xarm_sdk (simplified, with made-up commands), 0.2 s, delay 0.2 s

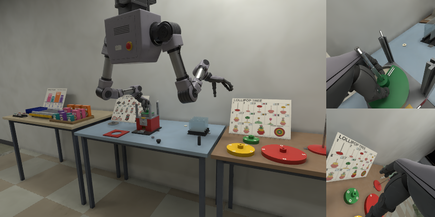R 480 -354 354, 5 -39 -92, 70 -64 30, 96, tips 15 -12 123, 26 105 124, 5 106 125, -16 106 122, -40 102 103. L 406 292 178, -3 -23 -97, -100 5 2, 18, tips 15 -23 124, 22 -68 126, 5 -44 64, -12 -43 56, -28 -40 52. Base. Camera -842 -836 524, 78 59 -20, 60 -80 -4
right.set_servo_cartesian([479.7, -353.6, 353.8, 161.7, 13.9, 42.9])
right.set_gripper_position(850)
right.move_thumb(15.0, -12.1, 123.1)
right.move_index(25.9, 105.4, 124.4)
right.move_middle(5.0, 106.3, 125.3)
right.move_ring(-16.1, 106.2, 121.7)
right.move_little(-39.7, 102.0, 103.2)
left.set_servo_cartesian([406.1, 292.1, 178.5, 179.0, -13.1, -92.4])
left.set_gripper_position(162)
left.move_thumb(15.1, -22.7, 124.3)
left.move_index(22.3, -67.7, 125.6)
left.move_middle(5.0, -44.3, 63.7)
left.move_ring(-11.8, -42.9, 55.9)
left.move_little(-27.7, -39.8, 51.5)
base.move(0.0, 0.0, 0.0)

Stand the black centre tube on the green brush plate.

right.move_thumb(15.0, -12.0, 123.1)
left.set_servo_cartesian([406.2, 292.1, 193.5, 179.0, -13.1, -92.4])
left.set_gripper_position(199)
left.move_thumb(15.1, -20.7, 124.3)
left.move_index(22.1, -72.6, 125.6)
left.move_middle(5.0, -43.1, 73.3)
left.move_ring(-11.5, -40.6, 65.7)
left.move_little(-27.2, -38.1, 58.6)
base.move(0.1, -0.2, 0.0)
